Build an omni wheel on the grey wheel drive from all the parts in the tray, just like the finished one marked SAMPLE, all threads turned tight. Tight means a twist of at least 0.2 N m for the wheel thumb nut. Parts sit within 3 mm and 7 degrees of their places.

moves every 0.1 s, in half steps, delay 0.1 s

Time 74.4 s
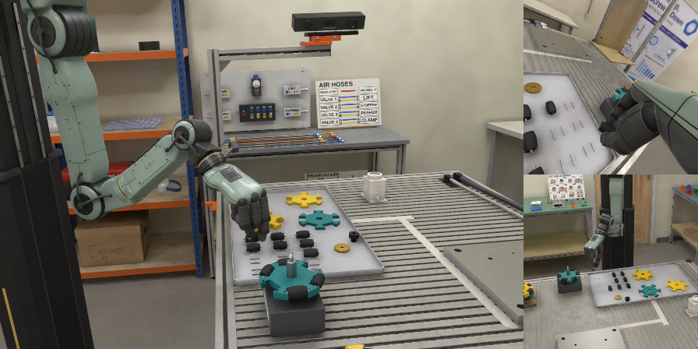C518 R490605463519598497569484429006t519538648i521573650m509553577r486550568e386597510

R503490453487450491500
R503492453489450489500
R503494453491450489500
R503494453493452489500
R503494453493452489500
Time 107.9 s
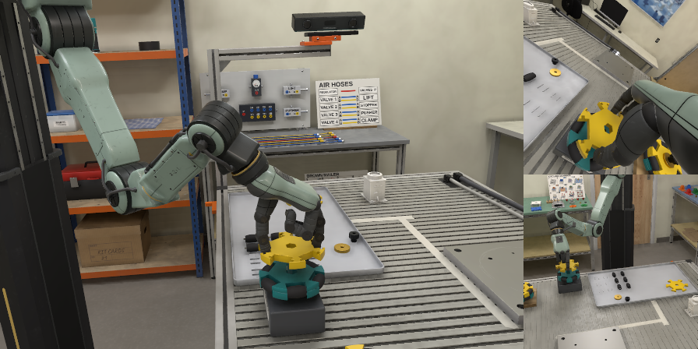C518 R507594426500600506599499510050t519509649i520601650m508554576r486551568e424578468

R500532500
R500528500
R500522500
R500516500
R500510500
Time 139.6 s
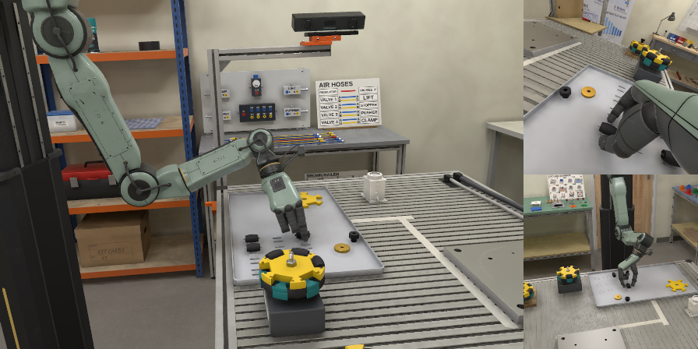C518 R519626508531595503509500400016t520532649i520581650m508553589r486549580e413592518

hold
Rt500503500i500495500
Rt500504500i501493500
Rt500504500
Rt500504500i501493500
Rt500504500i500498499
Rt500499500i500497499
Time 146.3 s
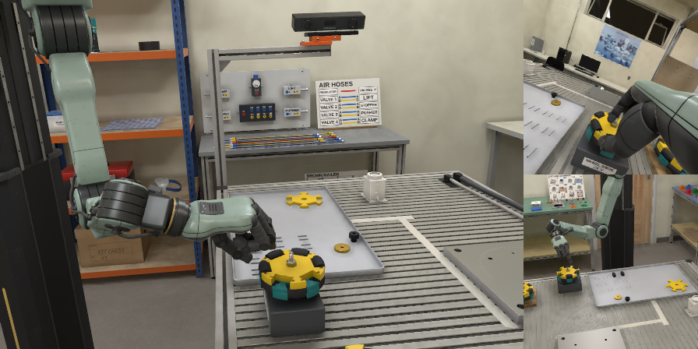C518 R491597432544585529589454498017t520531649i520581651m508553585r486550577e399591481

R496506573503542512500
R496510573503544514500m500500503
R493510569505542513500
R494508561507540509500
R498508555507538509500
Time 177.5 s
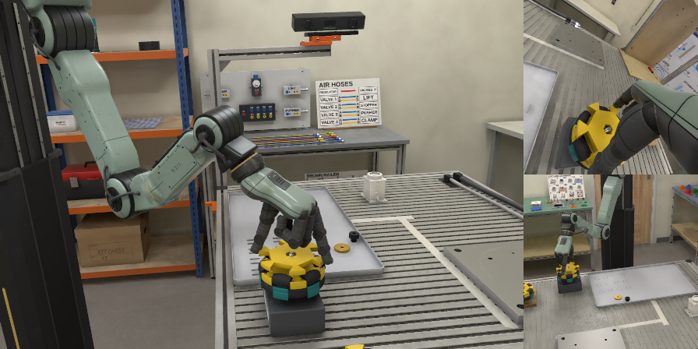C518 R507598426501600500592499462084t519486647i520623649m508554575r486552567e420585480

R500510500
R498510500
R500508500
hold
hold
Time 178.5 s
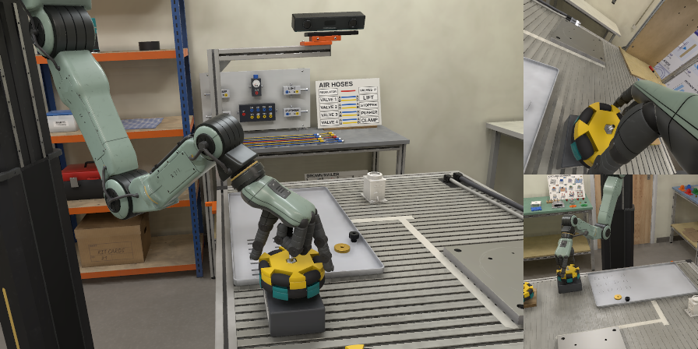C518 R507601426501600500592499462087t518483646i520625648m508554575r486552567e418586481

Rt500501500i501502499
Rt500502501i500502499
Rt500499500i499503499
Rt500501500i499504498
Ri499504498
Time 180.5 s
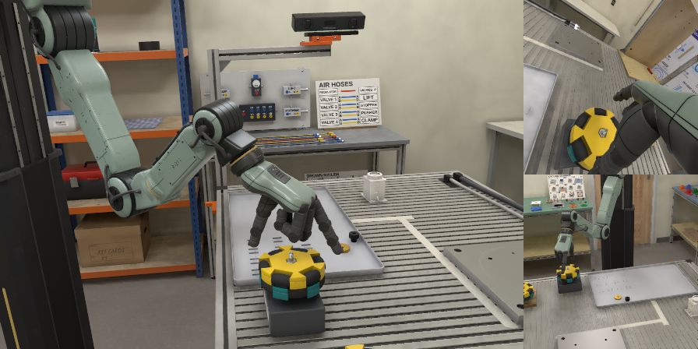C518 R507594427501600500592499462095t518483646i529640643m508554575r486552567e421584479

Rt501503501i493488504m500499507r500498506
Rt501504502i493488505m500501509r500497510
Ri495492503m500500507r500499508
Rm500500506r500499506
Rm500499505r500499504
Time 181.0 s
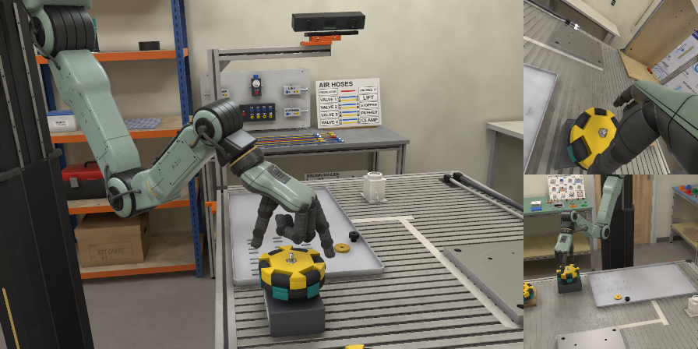C518 R507594427501600500592499462084t519486647i520626648m508554586r487550577e421584479

hold
hold
hold
R507488511t500507501i500493501
R517480528t500510501i500490501
R532492557t500512501i500489501
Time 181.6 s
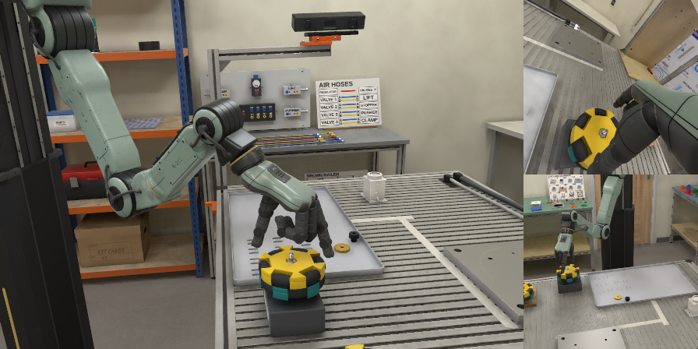C518 R507594427501600500592499462083t520487647i520625648m508553590r487548580e421584480

R545512584500498502500t500511500i500490500
R555524599t500511500i500490500
R557530603500498500500t500511500i500489499
R557534603500496500500t500510496i500489493
R557536601502496502500t500510490i500489488
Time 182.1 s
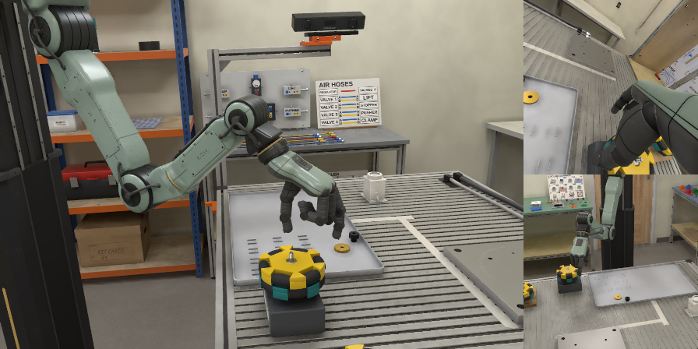C518 R520596450500600500593500463053t520507649i520605649m508553590r487548580e425585489

R557536601t501510484i501491484
R557540601500498500500i501497492
R555550597500498500500t501505490i501497493
R550560591502498500500t501503495i501497497
R538572570502498500500i501497497
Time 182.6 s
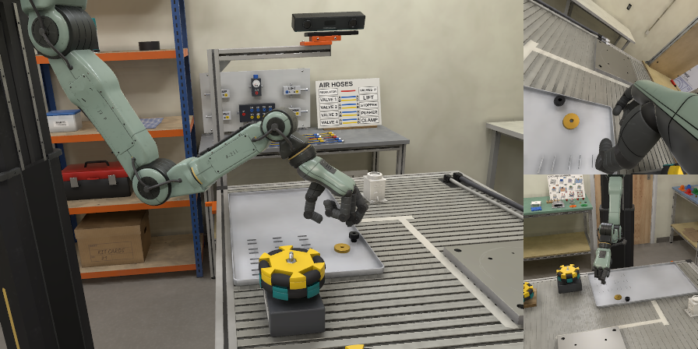C518 R536608478498600500594502465032t521521632i521592633m508553590r487548580e430585501

R527580547t501501499
R513570525
R503552506
R500528498500498498500
hold
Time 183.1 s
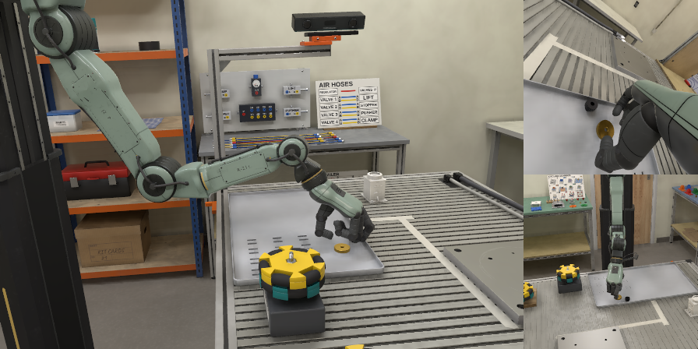C518 R542627490497600501594503466028t522523629i522589630m508553590r487548580e430585505

hold
R498508498
R498516500
R500516500
R500514500
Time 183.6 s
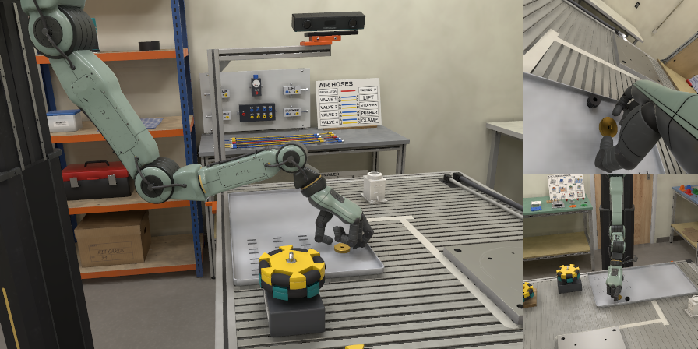C518 R542629490497600500594503467028t522523629i522589630m508553590r487548580e429586505

R500510500
R500506500
R500506500i500501500
hold
hold
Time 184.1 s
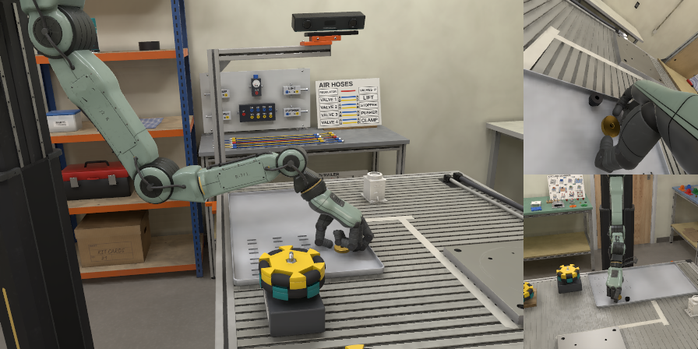C518 R542631489498600500594502467028t522523629i522588630m508553590r487548580e429586505

Ri500499501
Rt500504500i500496501
Rt500505500
Rt500505500i501496501
Rt500504500i501496501
Rt500498500i501496501
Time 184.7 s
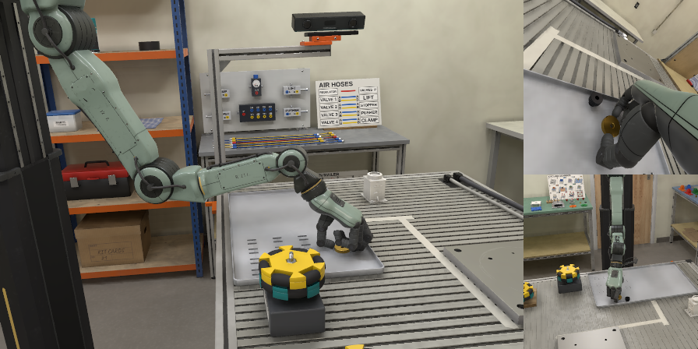C518 R542631489498600500594502467022t522527629i523584630m508553590r487548580e429586505

Rt500500499i500499500m500500499r500500499
Rt500503498i500498499m500500497r500500497
Rt500506498i500497498m500499496r500500496
Rm500500496
R498502500t500505499i500495499m500500496r500500496
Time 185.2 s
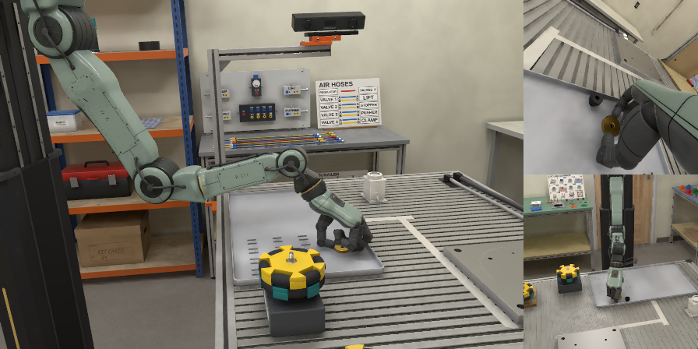C518 R542632490498600500594502467020t522528628i523583629m508553587r487548577e429586505

R498500500m500500496
R498496500i501494499m500500496r500500497
R500492500m500500496r500501497
R500484500
R500468500t501505499m500500496r500501497
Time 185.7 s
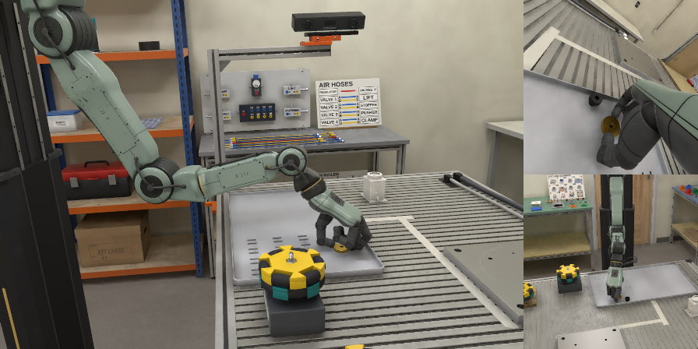C518 R542631490497600500594503467019t522529629i523582630m508553580r487549572e429586505

R500450496
R494426485m500501497r500501497
R482408468502502502500t500507498i501494499
R468410441
R453424417r500501499
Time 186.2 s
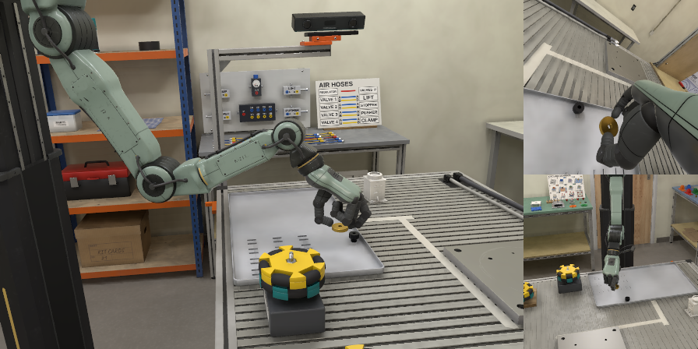C518 R539612485498600501594502466019t523529629i523581630m508554576r487550568e431585504

R445442401500502504500
R442454393
R440464392500502504500
R438468390
R440470390500502502500
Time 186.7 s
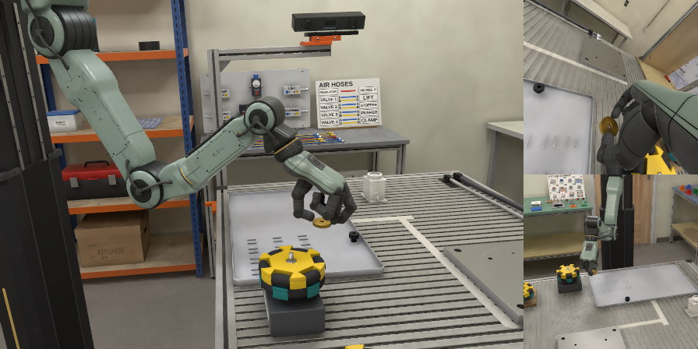C518 R523598457496600502593504465019t522530629i523582631m508554576r487551567e429584493

R440472390500502504500
R441480396500502504500
R448490407
R463508436
R480522464
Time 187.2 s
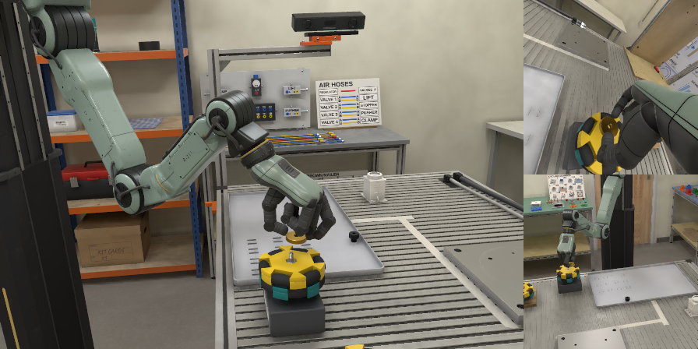C518 R509593431495600502593506464019t522530629i523582631m508554576r487551567e425582479

R493518487
hold
hold
hold
R498500500496500496500
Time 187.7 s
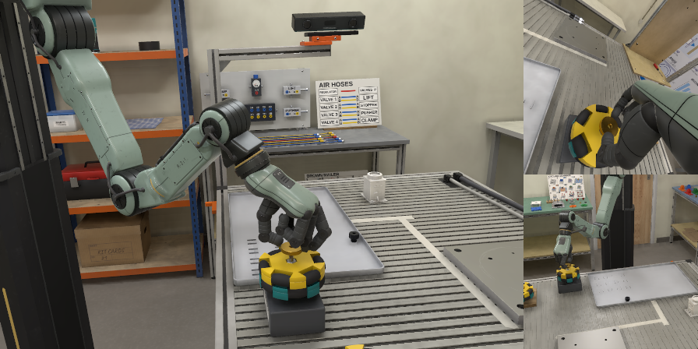C518 R506596426494600502593506464019t522530629i523582631m508554576r487551567e423582477

R498502500491500491500
R498504500
R498506502
R500510500
R502516500
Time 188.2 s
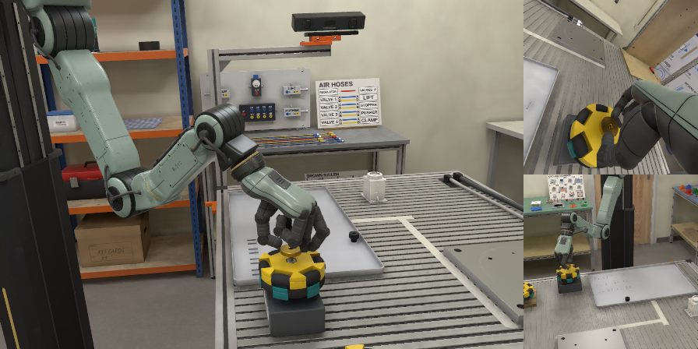C518 R506597426498600498593501463019t522530629i523582631m508554576r487551567e420584480

R500516500
R500514500
R500510500
R500506500
hold
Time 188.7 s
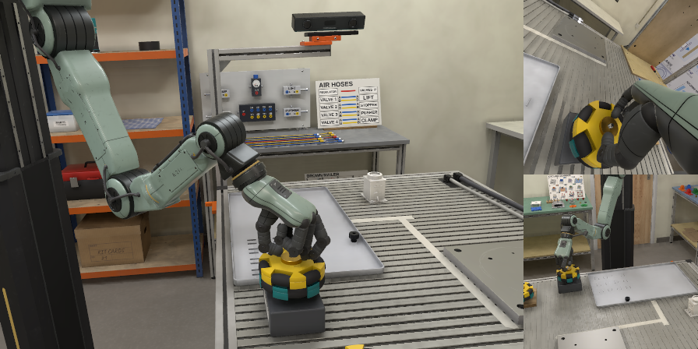C518 R506601426498600498593501463019t522529629i523582631m508554576r487551567e419585481

hold
Rt500503499i500497499
Rt500499500i500499500
Ri500501500
Rt500499500
R500498500t500499500i500502500
Rt500498500i500503500m500500501r500499501
R500494500t500495500i499506500m500499506r500498506
R500490502t500494500i499507500m500498509r500498509
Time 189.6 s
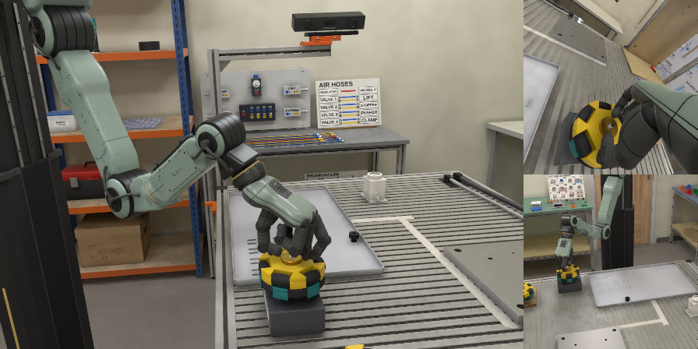C518 R506601426498600498593501463023t522527629i523584631m508554577r487551568e419585481

R500476500t500496499m500498509r500498509
R500468500m500500507r500499506
R500478500
R500492500m500501503r500500502
hold
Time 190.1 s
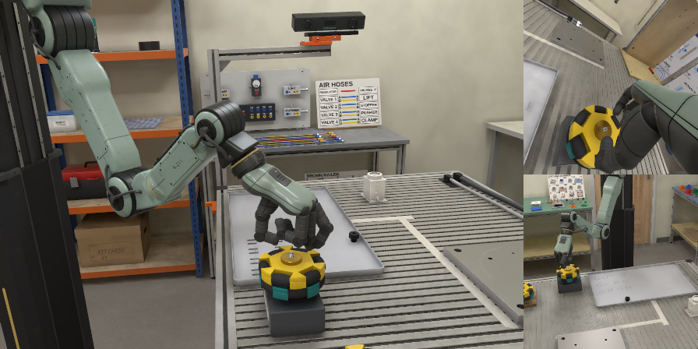C518 R506595426498600498593501463030t522522628i522590631m508552588r487548578e421584479

hold
Rt500500502i500501502m499500501
Rt500495510i500508511m499501514
Rt500483518i502521518m498512537
Rt500471517i505529515m499545554
Rt498472509i508523506m501569544
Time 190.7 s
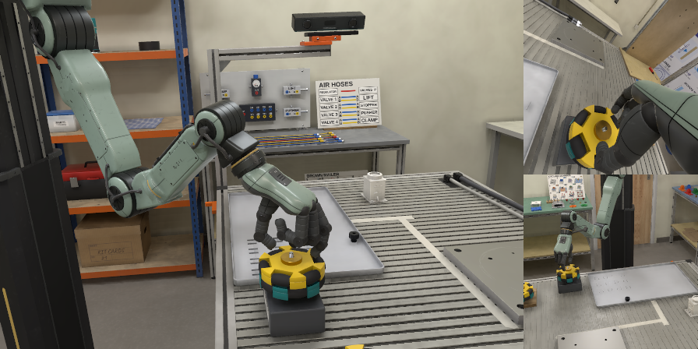C518 R506595426498600498593501463052t522511643i523607647m507557617r487548579e421584479

Rt498482501i507511500m502551521
Rt498493499i504504499m502529502
Rt499497499m501512499
hold
hold
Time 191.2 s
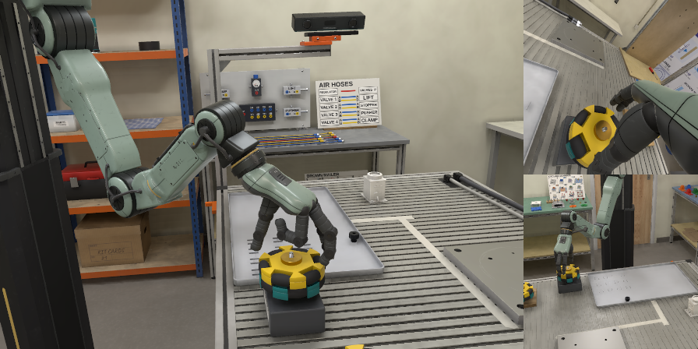C518 R506595426498600498593501463115t520487648i531625649m508623649r487548579e421584479

R500498502t500503501i500499501m500499501
R505486512500504500500t500508501i500493501m500494500
R515476527500508500500t500512501i500489501m500491500
R534484555500516500500t499512500i500488500m500490500
R549498581500526500500t499511500i500490500m500490500
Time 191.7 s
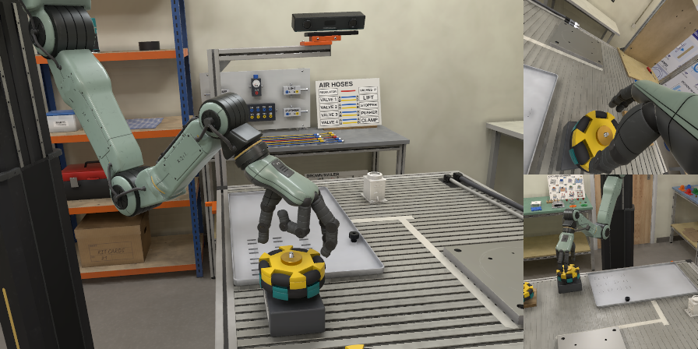C518 R509592430499600498591501459101t520497649i530616650m508618650r487548579e423583480

R559508598500534500500t500510500i500490500m500489500
R561514604500540500500t500511500i500490500m500489500
R561518604500546500500t500511500i500489500m500489500
R563516602500548498500t500511500i500489500m500489500
R563518604500550498500t500510500i500489500m500489500
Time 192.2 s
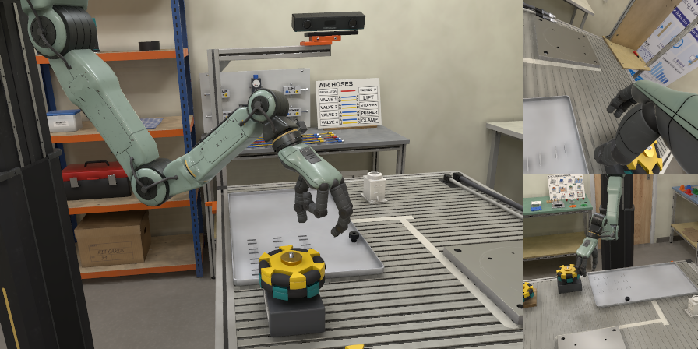C518 R523595454498600499573501431071t519512649i530601650m508603650r487548579e431583495

R563518604500550498500t500509500i500489500m500489500
R561518598500548498500t500509500i500489500m500489500
R556520595502546500500t500509500i500495500m500490500
R549524583502540500500t500502500i500495500m500495500
R544526572500532498500t500503500m500497500
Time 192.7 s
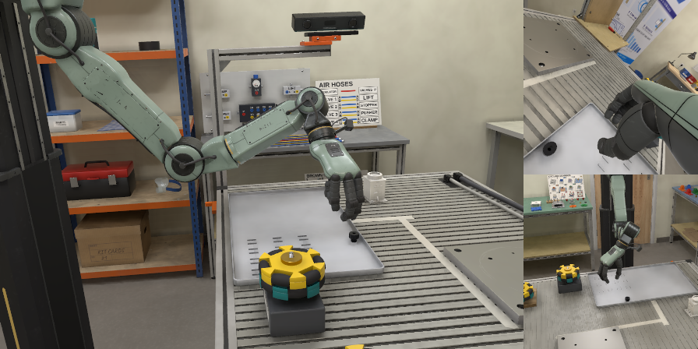C518 R542601485499600500530500404038t519528649i530585650m508584650r487548579e447574511

R539530564500528498500t500500499i500498500
R532538553500524498500t500506499i500498499m500497499r500500499
R527548541502520498500t500502500i500499500m500499500r500500501
R520554534502516500500i500499500r500501500
R510550519502512500500t500503500i500497500m500498500r500500498
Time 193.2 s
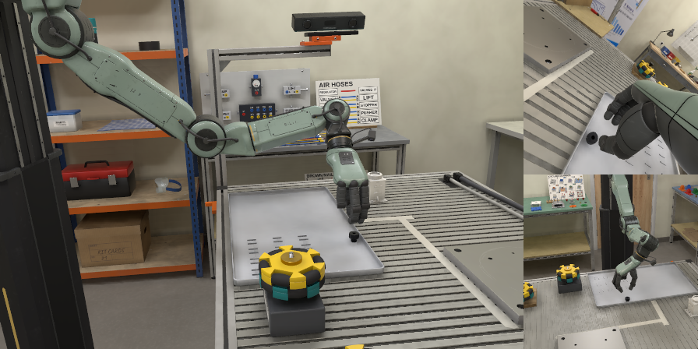C518 R551612500500600500505500400031t519531648i530581650m508581649r487548580e459562520

R503544506500508498500t500500501i501500500m500499500r500501500
R500526500i500501500m500501500r500500501
Rt500498500
Ri500501500
hold
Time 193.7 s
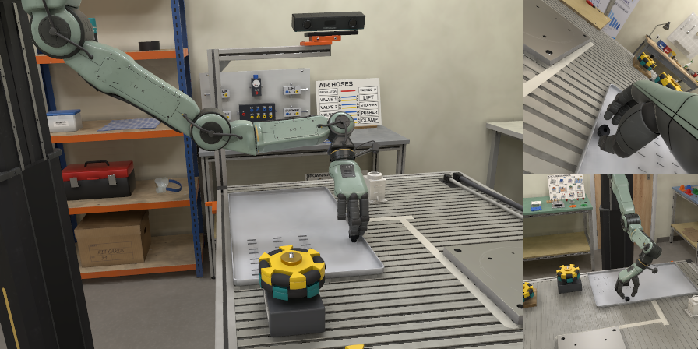C518 R552620501500600500501500400032t519531649i530581650m508582650r487549580e462558522

R500502500
R500512500
R500522500
R500522498
R500516500
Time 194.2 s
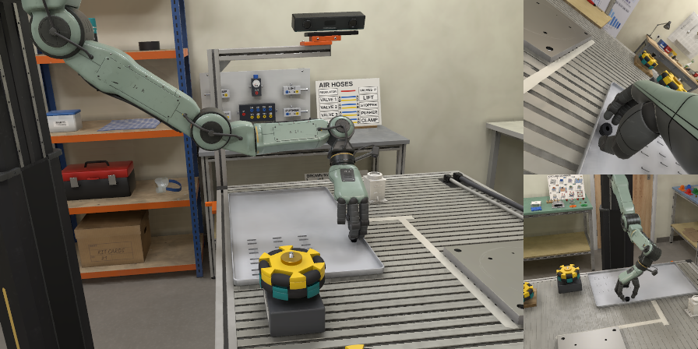C518 R552623501500600500501500400032t519530649i531582650m508582650r487549580e462557522

R500510500
R500506500
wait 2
Rt500502500i500499500m500499500
Rt500505500i500495500m500495500
hold
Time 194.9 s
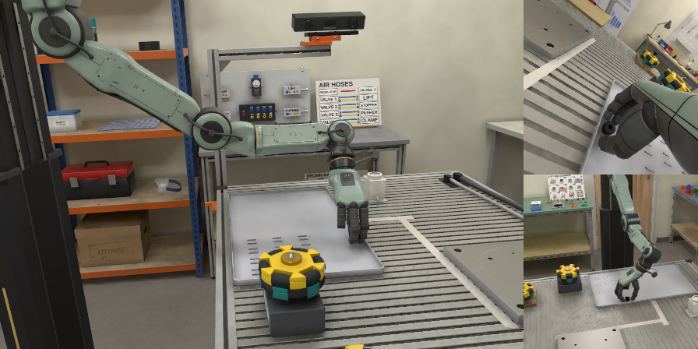C518 R552625501500600500501500400031t519531649i531581650m508582650r487549580e462557522

Rt500504500i500495500m500495500
Rt500504500i500495500m500495500
Ri500495500m500495500
Rt500501500i500495500m500498500
Rt500502499i500499499
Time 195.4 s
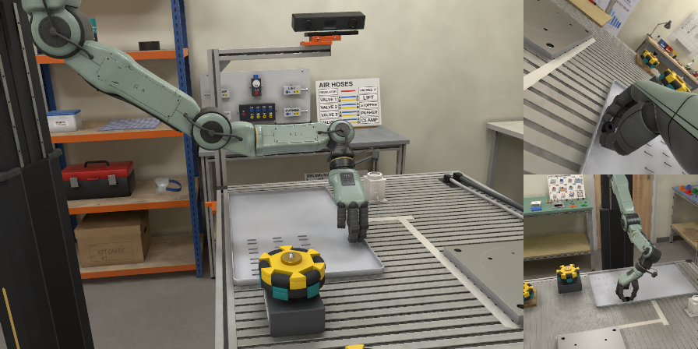C518 R552625501500600500501500400019t520536649i531574650m508575650r487549580e462557522

Rt500507498i499498499m500498499r500500498
Rt501511497i499497499m500496498r500500496
Rt501508498i499497499
R500494500r500500496
R500484500r500500497
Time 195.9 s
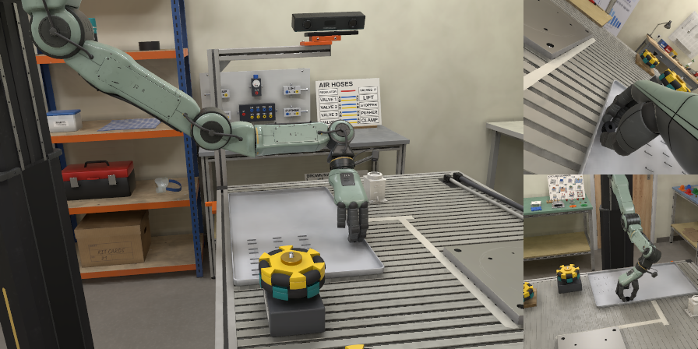C518 R552625501500600500501500400017t520537648i531573650m509574650r487549576e462557522

R500466500500496500500r500500497
R498452498500492500500r500501497
R493448491500484500500
R490446483500478500500t500508498i499496499r500501497
R488446481500474502500t500509498i499495499m499495498r500501497
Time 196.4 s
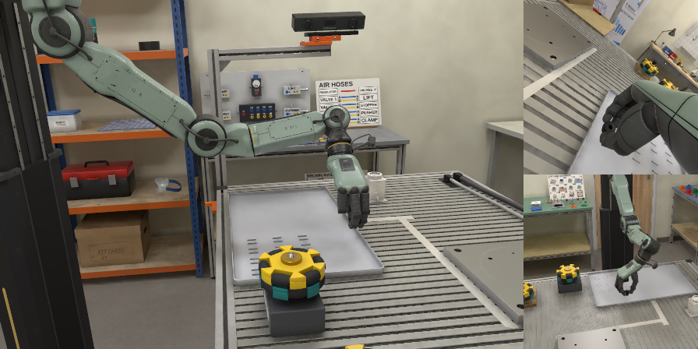C518 R551614500501600500510500401017t520537648i531573650m509574650r487550572e459562521

R485448475500470502500t500511498r500501497
R478456464500464500500r500501498
R471462453500460500500r500501498
R468464449500458500500
R466468441500450500500
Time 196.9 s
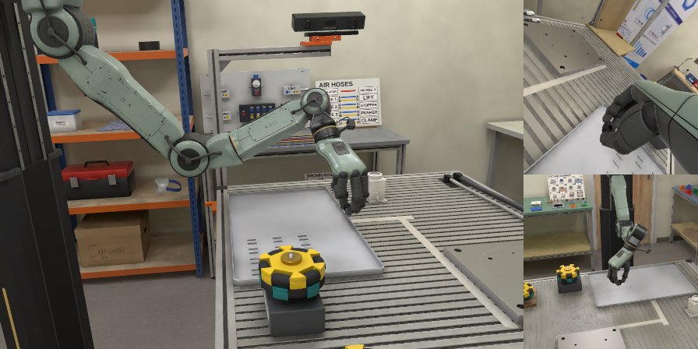C518 R545601491500600500542500409017t520538649i530573650m508574650r487551568e449572515

R459474434500442500500
R456478430500438500500
R456482428500436500500
R456484428500436500500
R458484428500436502500
